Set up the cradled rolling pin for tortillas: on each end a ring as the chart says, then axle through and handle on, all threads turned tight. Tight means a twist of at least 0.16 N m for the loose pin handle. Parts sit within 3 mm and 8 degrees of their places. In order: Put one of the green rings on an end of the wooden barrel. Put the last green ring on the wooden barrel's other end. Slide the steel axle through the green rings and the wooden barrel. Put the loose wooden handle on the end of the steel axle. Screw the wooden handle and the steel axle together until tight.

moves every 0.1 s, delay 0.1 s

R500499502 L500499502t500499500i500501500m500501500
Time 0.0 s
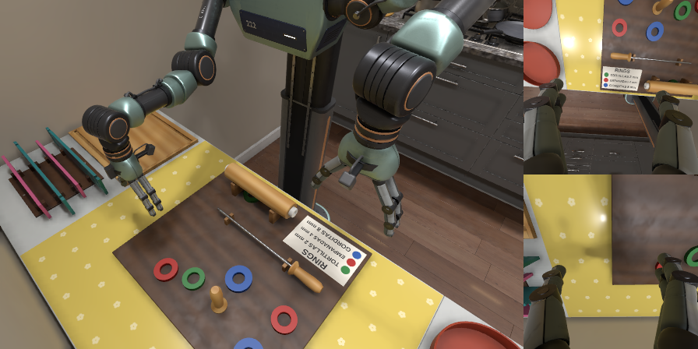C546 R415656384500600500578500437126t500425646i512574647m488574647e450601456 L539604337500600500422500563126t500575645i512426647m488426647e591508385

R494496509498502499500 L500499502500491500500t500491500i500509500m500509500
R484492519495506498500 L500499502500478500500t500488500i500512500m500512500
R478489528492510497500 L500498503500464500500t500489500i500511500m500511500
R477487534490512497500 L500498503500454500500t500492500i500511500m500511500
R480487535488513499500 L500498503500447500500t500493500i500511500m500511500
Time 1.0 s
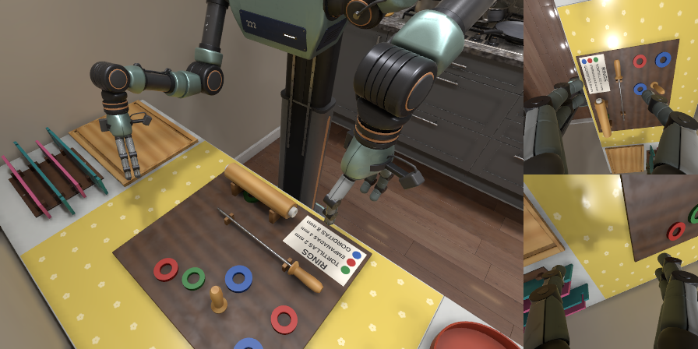C546 R403647408495594467553474419126t500425646i512574647m488574647e451623482 L539604337500600501426500432081t500553646i512455647m488455647e591508385

R500493525487511504500 L493504502502458502500t500491500i500503500m500503500
R501493526487512504500 L484513501504474506500t500499500i500504500m500504500
R501493525487512504500 L478519500506486510500t500488499i500514499m500514499
R501494524487511504500 L477520500508489511500t500498500i500501500m500501500
R502494524487511504500 L478520501509489510500t500500499i500499500m500499500
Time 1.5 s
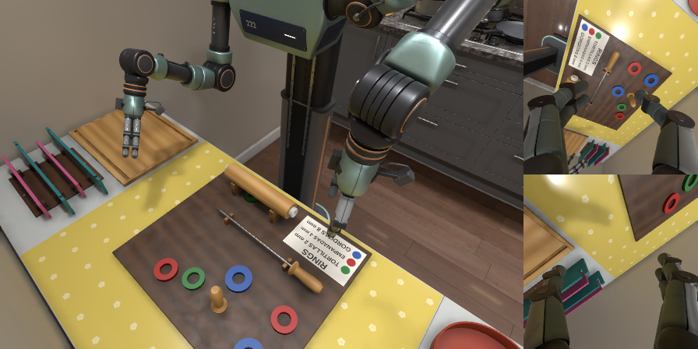C546 R402643421479582447537457418126t500425646i512574647m488574647e458632503 L531610337489599507475504403061t500542646i512464647m488464647e586509382

R502493524487511504500 L480519503508489510500t500502500i500494500m500494500
R502493526487511505500 L481518504509489511500
R502494527487511505500 L482516504509489511500
R502493527486511505500 L483515503508489511500
R501493528486511504500 L484514503508489511500
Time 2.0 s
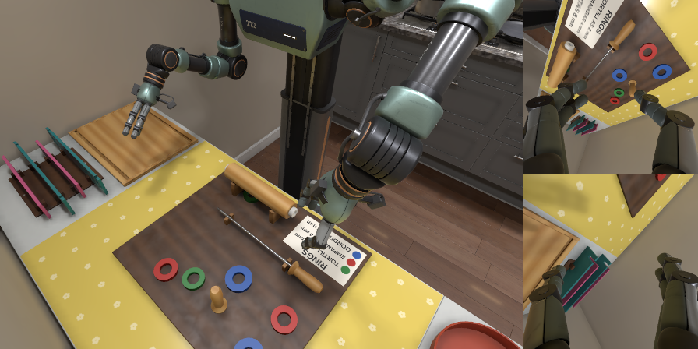C546 R403639434461565435525440424126t500425646i512574647m488574647e468633528 L520621337467593519493518402066t500543646i512459647m488459647e577515376

R500493529486511504500 L486512504508489511500
R500493531486512505500 L487510503507488511500
R500492533486511505500 L489509503506487511500
R499491535486510505500 L491508503506487511500
R498492534487509505500 L493506503505488510500
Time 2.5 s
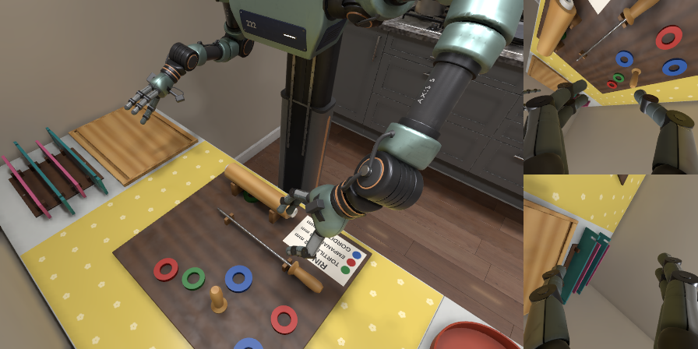C546 R402635448444546431516425436126t500425646i512574647m488574647e474624556 L513627338447582521509530405066t500543646i512459647m488459647e577522372

R498493531489508504500 L496503503503490507500
R497493528491507503500 L497502503502491506500
R497493527491506502500 L497503502502491506500
R497494526491506502500 L498503504503488507500
R498494522492505503500 L499503505504485508500
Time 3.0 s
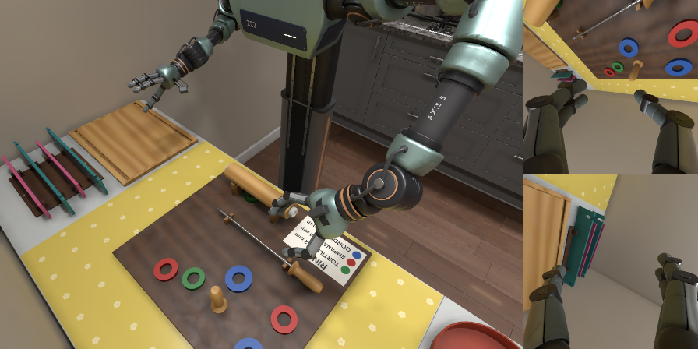C546 R401631464433529432514414450126t500425646i512574647m488574647e466607579 L510629339432572514522538410066t500543646i512459647m488459647e582527371

L501501505503485507500
R500498504 L502501505503484506500
L501500506503483506500
L501499505503484505500
L500498506503483505500
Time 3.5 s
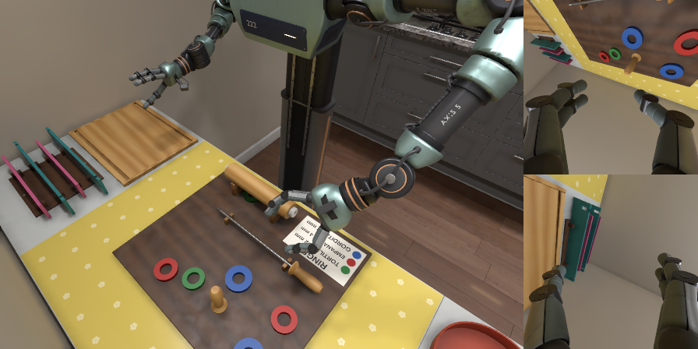C546 R400630469429522433514412456126t500425646i512574647m488574647e463601584 L509630341421562494543548424066t500543646i512459647m488459647e596534375

L500498506503483504500
L501498505503483503500
L501498503503483503500
L501498503503484502500
L500498502504485501500e521541520
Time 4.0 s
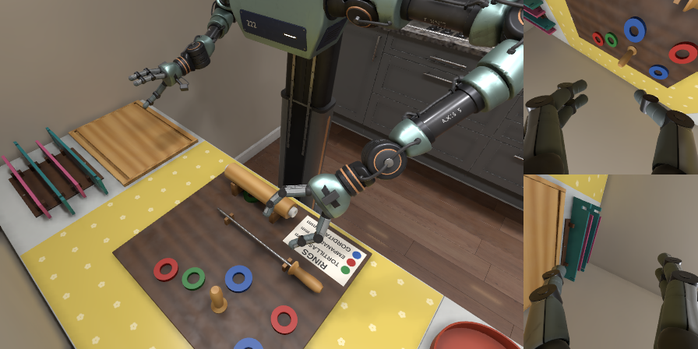C546 R400630470429522433514411456126t500425646i512574647m488574647e463601584 L510630342423558473562556445066t500543646i512459647m488459647e613549384

L499499502505484501500
L499500503506483500500
L498500503507484500500
L496500503508484499500
L494500503509485499500
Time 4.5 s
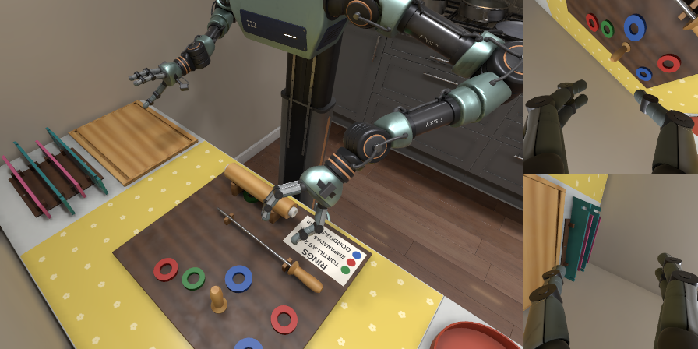C546 R400630470429522433514411456126t500425646i512574647m488574647e463601584 L509630343433561458574561472066t500543646i512459647m488459647e620574396

L492501503510486499500
L489502502512487499500
L486502501512487499500
L483503499513488498500
L480504497514489498500
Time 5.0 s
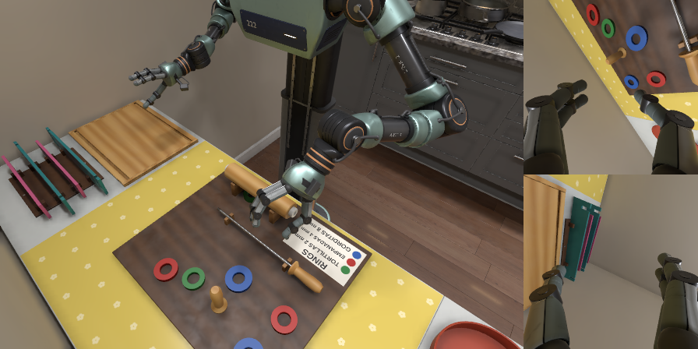C546 R400630470429522433514411456126t500425646i512574647m488574647e463601584 L504631343445571456578562504066t500543646i512459647m488459647e605608406

L477506495514488498500
L474507495514489498500
L471507495515489498500
L470507496515490497500
L467507497515490496500
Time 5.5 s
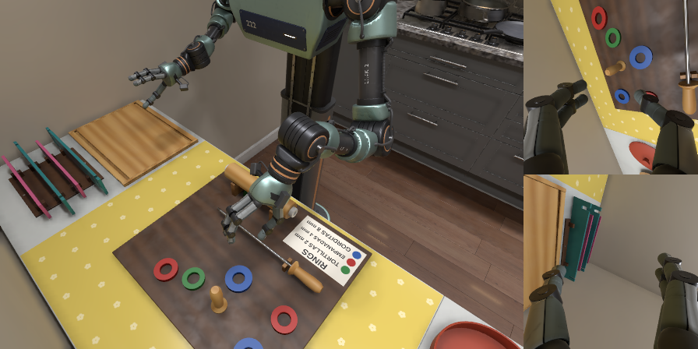C546 R400630470429522433514411456126t500425646i512574647m488574647e463601584 L489635340456584468576554537066t500543646i512459647m488459647e569625408

L465506499514490496500
L463505501513490496500
L462505502513490496500
L462505503513489495500
L465505503512489495500
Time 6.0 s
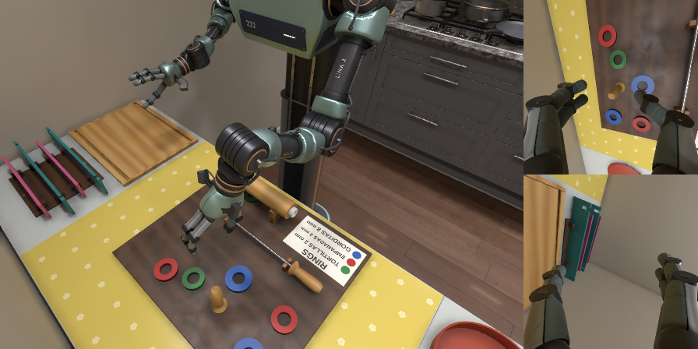C546 R400630470429522433514411456126t500425646i512574647m488574647e463601584 L469639340467593485569535563066t500543646i512459647m488459647e536620405

L470505502509490497500
L479504501506492498500
L492501501
hold
hold
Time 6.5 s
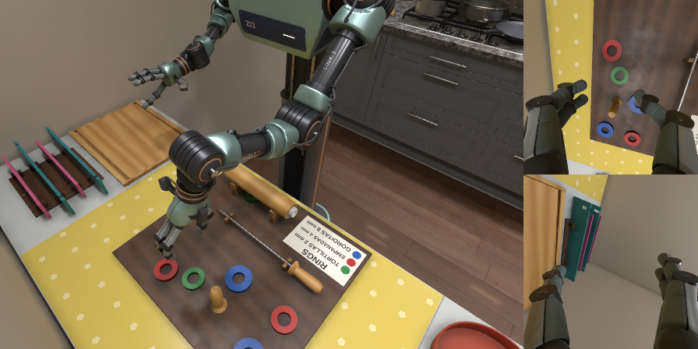C546 R400630470429522433514411456126t500425646i512574647m488574647e463601584 L457642341474596493562522576066t500543646i512459647m488459647e521611403

hold
hold
hold
L502499500
R502498501
R502498501
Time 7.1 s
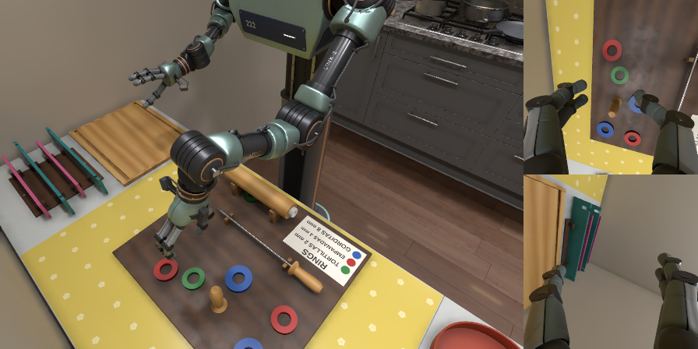C546 R400630470429522433514411456126t500425646i512574647m488574647e463601584 L457642341474596493562523575066t500543646i512459647m488459647e521611403

hold
hold
R501500500 L501500501
R501505500e499506500 L501504501e499505499
R501512501e497512501 L501512500e499512499
